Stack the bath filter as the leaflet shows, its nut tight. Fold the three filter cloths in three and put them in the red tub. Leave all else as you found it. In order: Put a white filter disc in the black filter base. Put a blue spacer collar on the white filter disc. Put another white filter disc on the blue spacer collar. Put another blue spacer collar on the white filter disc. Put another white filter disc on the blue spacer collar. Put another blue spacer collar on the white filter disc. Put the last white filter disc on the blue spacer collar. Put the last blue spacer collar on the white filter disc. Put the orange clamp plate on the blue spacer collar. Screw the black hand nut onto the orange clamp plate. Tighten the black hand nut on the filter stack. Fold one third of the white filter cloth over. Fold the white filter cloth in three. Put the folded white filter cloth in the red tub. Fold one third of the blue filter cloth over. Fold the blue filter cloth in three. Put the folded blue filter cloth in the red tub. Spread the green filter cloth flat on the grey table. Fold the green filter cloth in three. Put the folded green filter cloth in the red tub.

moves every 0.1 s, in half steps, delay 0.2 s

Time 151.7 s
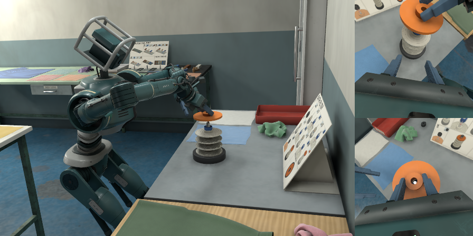C518 R528626646558571539556499417043e451579565 L513634676529571435409500459061e487605785

R500520500
R500516500
R500516500
R500516500
R499516498
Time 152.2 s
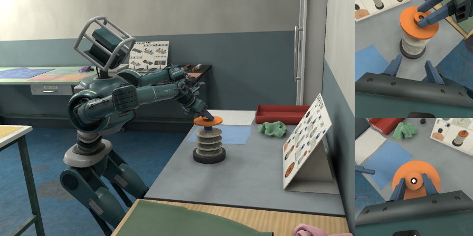C518 R528632646558571539556499417043e452582565 L513634676529571435409500459061e487605785

R499514498
R500512500
R500508500
R500506500
hold
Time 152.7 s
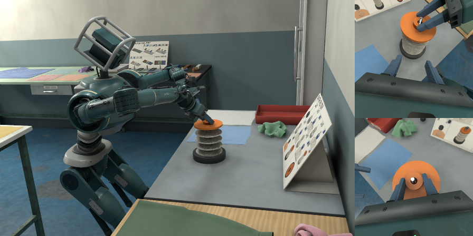C518 R528637646558571539556500417043e453584564 L513634676529571435409500459061e487605785

hold
hold
R500500500500500500527
hold
hold
hold
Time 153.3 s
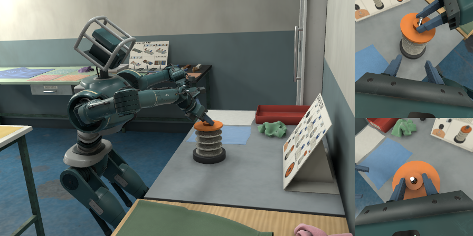C518 R528637646558571539556500417049e453584564 L513634676529571435409500459061e487605785

hold
hold
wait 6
R497496497 L500500508502496501504
R492492494 L501500520505490503500
R485482490 L502500537507484504500
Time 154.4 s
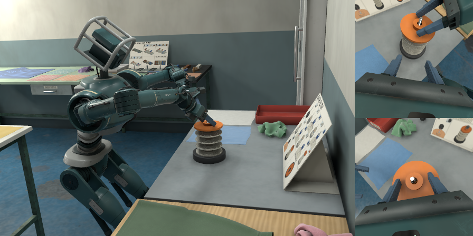C518 R528637646558571539556500417070e453584564 L513634676529571436409500459062e487605785

R478476487e475484486 L503500551508478506500
R475470484e471482483 L504500561511474510500
R473470483500498500496e469486484 L503500565511470510500
R469472486 L503500565511470510500
R462478491500496500496 L503500565513470509500
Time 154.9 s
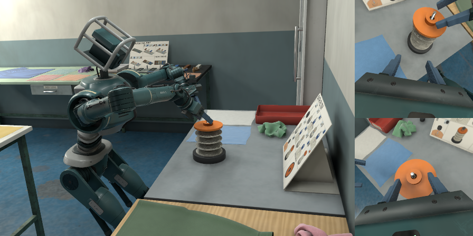C518 R524632643558571539556500417070e448581561 L514634686535576445416499445065e482604789

R453488502500492500496 L504500567513470511500
R445498511498486501496 L502502568513470511500
R437504519498484501496 L500502568511470510500
R432508523500482500496e477500485 L498502569509472510500
R428510524500482500496 L496504571506472513500
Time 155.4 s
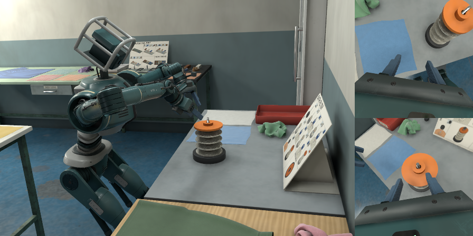C518 R511628643555571543562499422058e439581556 L515634705541585466436500423065e473604795

R430510523500482500496 L495504572504470515500
R433510522500482500496 L493506572504470515500
R439510521500484500500 L493506572504470515500
R454506514500488500500 L493508572502470516500
R470504510500490500500 L491506573502470516500
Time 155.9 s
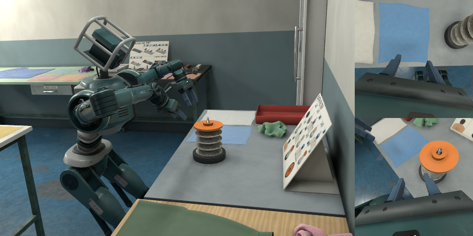C518 R495630648549571551573499431050e435582553 L513634722538590479456497410065e464605800

R485502506 L491506573502472516500
L493506572502472516500
L493506572502470516500
L490506571502470516500e469510508
Re499494502 L490506571502470516500e471512506
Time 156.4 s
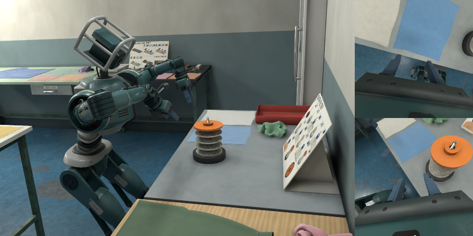C518 R488631651545571554577499436050e434582552 L511636743528596490485494401065e450607805

L491506573502470516500e472510505
L490504571502470516500
L490506571502470516500
L490504571502472516500
L490504571502472516500
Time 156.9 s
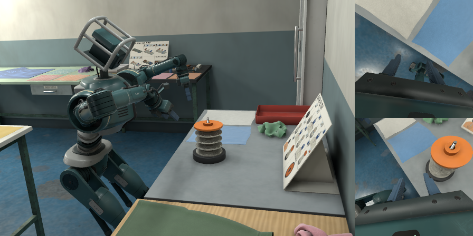C518 R488631651545571554577499436050e433582552 L508638762515599497513495401065e443609806

L491504567504472514500
L491504560503474512500
L494504545503482510500
L496502530502488508500
L498500515501494504500
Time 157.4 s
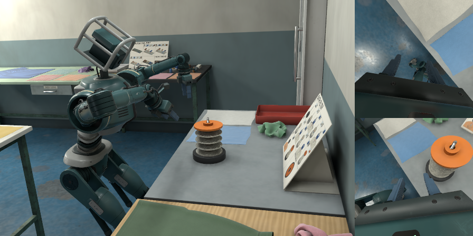C518 R488631651545571554577499436050e433582552 L506639779503600500537499407065e439609806

hold
hold
hold
E508500
E531500
E565500
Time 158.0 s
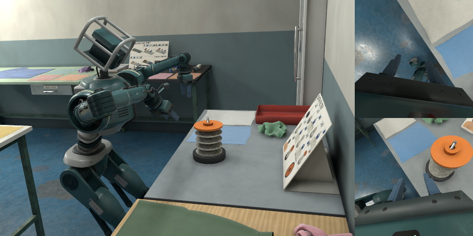C518 R488631651545571554577499436050e433582552 L506639781500600501540501409065e439609806

E598500
E618500
E621500
E604500
E572500
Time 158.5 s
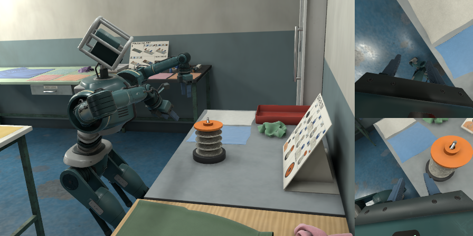C518 R488631651545571554577499436050e433582552 L506639781500600501540501408065e439609806

hold
hold
hold
hold
hold
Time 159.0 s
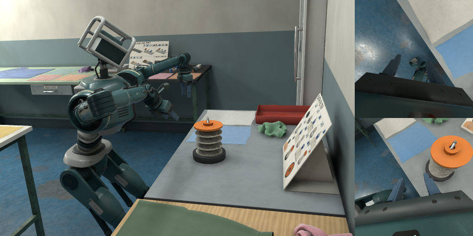C518 R488631651545571554577499436050e433582552 L506639781500600501540501408065e439609806

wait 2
B500501497
B499504490
B499509480
B500514469
B500519460
B500523451
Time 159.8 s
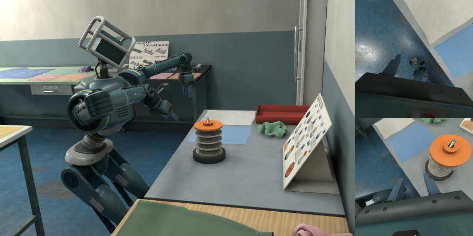C518 R487631650547571553575499434050e430582553 L509639780500600501538501407065e443609807

B500526443
B500529437
B501532431
B501535425
B501537420
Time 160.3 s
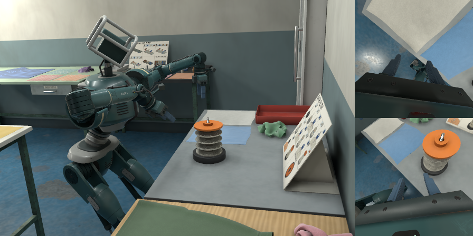C518 R484631647557571542560499420050e406582565 L532639770500600501518501402065e478609809

B501537418
B501538415
B501538416
B501539417
B501538418
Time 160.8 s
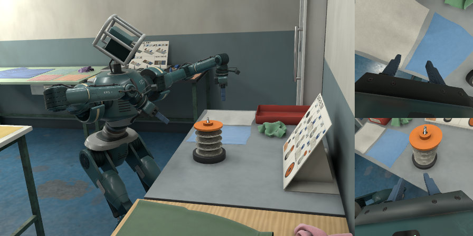C518 R479631643567571524534499406050e380582589 L561639747501600501488501401065e521609800

B501537421
B501534425
B501532430
B501528437
B500525444
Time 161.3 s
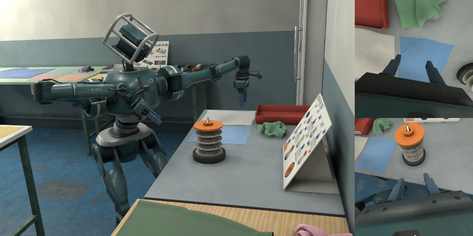C518 R473631642570571504506499400050e363582617 L581639718501600501461501408065e557609781

B500522453
B500518462
B500514470
B500509479
B500504490
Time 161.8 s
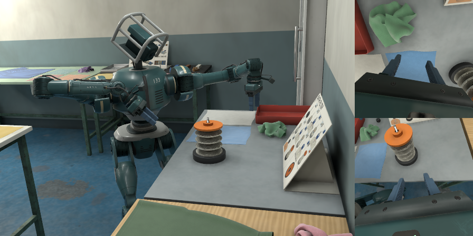C518 R470631641570571491488499401050e357582634 L589639697501600501445501417065e575609765

hold
hold
R507500500500498500500 L512504500
R518502503500496500500 L528508499
R534504505500492500500 L548516498
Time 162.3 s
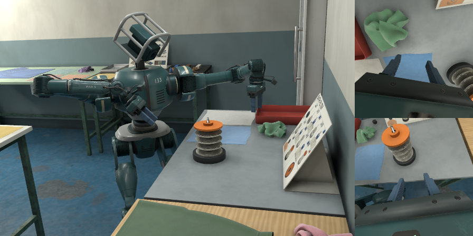C518 R469631641570571489486499401050e357582636 L590639693501600500443501418065e577609763

R544504505500490500500 L565520494
R551502505500488500500 L579524494
R555504505502488499500 L586526493
R558504506502488499500 L587526495
R556504507501488502500e559494481 L587526495
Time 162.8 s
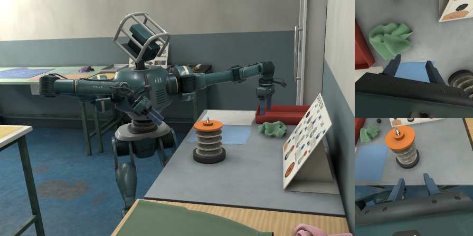C518 R479631642570571495494499400050e369581630 L605644692500600500443501418065e579608759

R552502507500488500500e555494486 L587526495497500499500
R548504505500488500500e548500486 L588528493
R535504503500490500500 L586528493
R524502501 L581528493
L571530495
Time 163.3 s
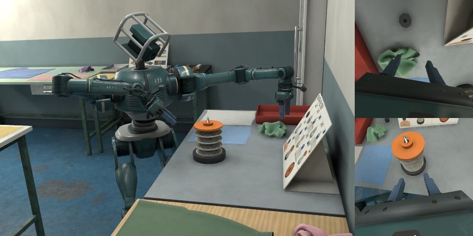C518 R493633643570571503505500400050e383580626 L628651691499600499443499418065e583607748

R503500501 L559534496
R500500500502500499500 L544538495
L534540497
L527540497
L522536498
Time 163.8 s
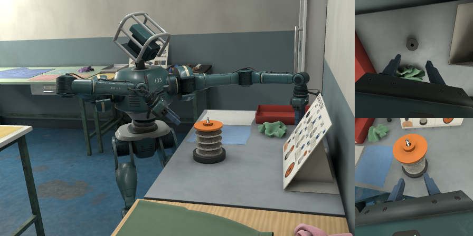C518 R495633644570571504506500400050e384581626 L644659689500600499443499418065e585608735

L517528496500500500500
L511518498
hold
hold
hold
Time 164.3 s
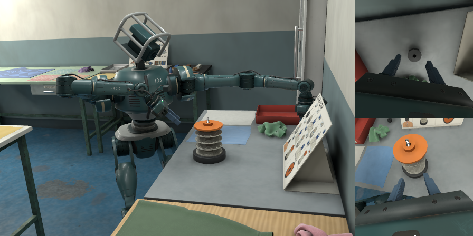C518 R495633643570571504506500400050e384581626 L648667689500600499443499418065e585610730

L501500502
hold
R502500499 L500500500
hold
hold
hold
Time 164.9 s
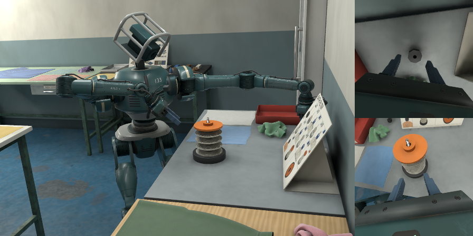C518 R495633643570571504506500400050e384581625 L648667689500600499443499418065e585610730

L502504499
L501510497
L501518497
L501522497
L502524496
L502524496
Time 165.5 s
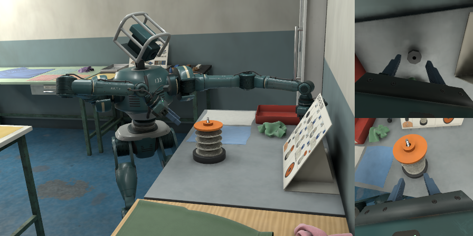C518 R495633643570571504506500400050e384581625 L648669688500600499443499418065e585610729

L501520497
L500516500
L500512500
L500508500
L500504500
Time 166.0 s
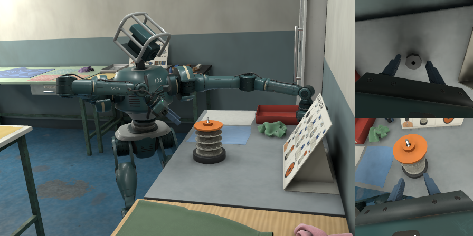C518 R495633643570571504506500400050e384581625 L649674688500600499443499418065e585612727

hold
hold
L500500500502500499460
L500500500502500499460
L500500500500500500460
L500500500500500500460
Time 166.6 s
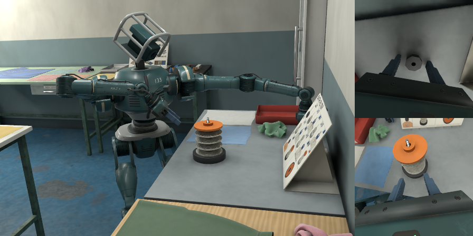C518 R495633643570571504506500400050e384581625 L649675688500600500443500418065e585613727

L500500500500500500460
L500500500500500500490
L500500500500500500490
L500500500500500500490
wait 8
L502498499
L502494499e499488498
R499502498e502490499 L499488498e501482497
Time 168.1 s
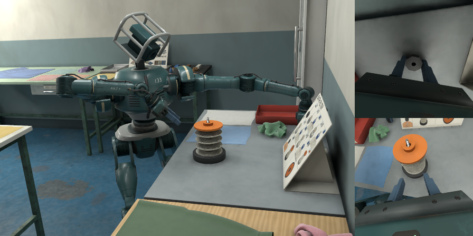C518 R495633643570571504506500400050e384581625 L649675688500600500443500418040e585613727

Re503486498 L500480500e500478500
R500502500e504486495 L500476500e500476500
Re506484494 L500470500e500470500
Re507480493 L500466500e500464500
Re507480493 L500462500e500460500
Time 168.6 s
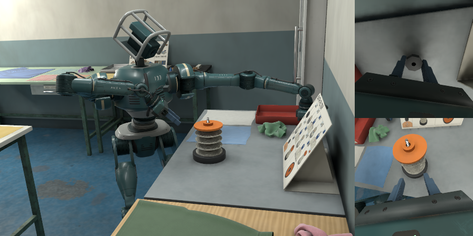C518 R495633643570571504506500400050e385578625 L649671687500600500443500418040e585606727

Re507480493 L500460500e500458500
R502502499e507482493 L500456500e500458500
Re507484493 L500456500e499460503
Re505488492 L498458501e499464503
R499498498e505488492 L500458500e501462502
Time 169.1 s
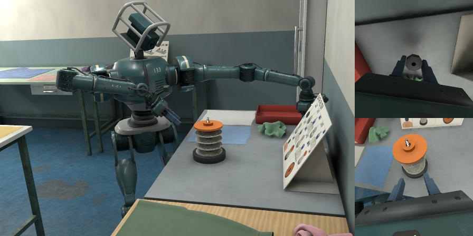C518 R495633643570571505506500400050e387573623 L649660687500600500443500418040e585596727

Re505488492 L500460500e500460500
Re507488493 L500464500e501458497
Re506490494 L500468500e499462498
Re504494495 L500474500e502472499
L500480500e502478499
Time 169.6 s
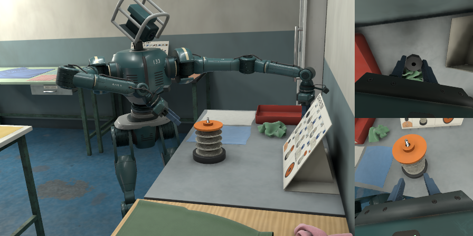C518 R495633643570571505506500400050e388570621 L649650687500600500443500418040e585588727

R502498499 L500486500e500486500
L500490500e499492503
hold
hold
L500496500
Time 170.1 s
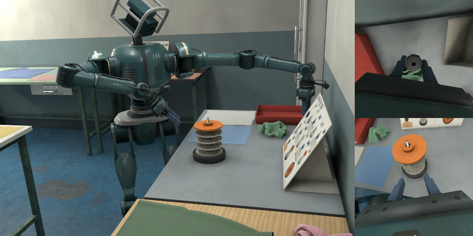C518 R495633643570571505506501400050e388569620 L649646688500600500443500418040e585582727

Re500498500 L500494500e499494498
R499500498 L500492500e498492501
L500492500e500490500
L500492500e498492501
L500490500e500490500
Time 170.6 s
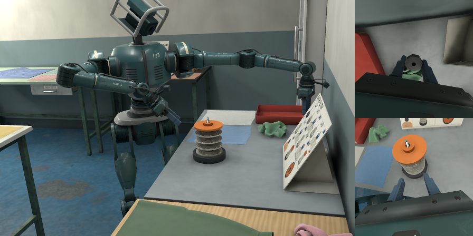C518 R495633643570571505507500400050e388569620 L649645688500600500443500418040e585581727

L500490500e498488501
L500490500e498490501
L500490500e500492500
L500490500e498492501
L500492500e500492500
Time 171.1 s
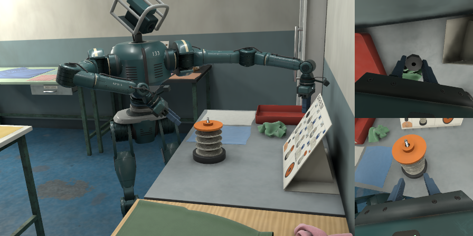C518 R495633643570571505507501400050e389568620 L649642687500600500443500418040e585578727

L500494500e498496501
L500494500e502494499
hold
hold
hold
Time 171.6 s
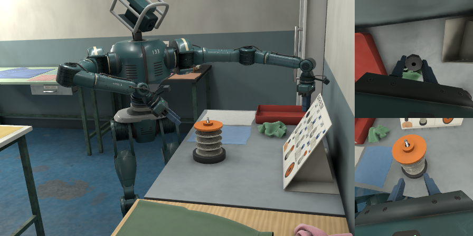C518 R495633643570571505507500400050e389568620 L649640688500600500443500418040e585577727

L487496501
L473492506
L453484511498496501500
L435480513
L420478516500494500500
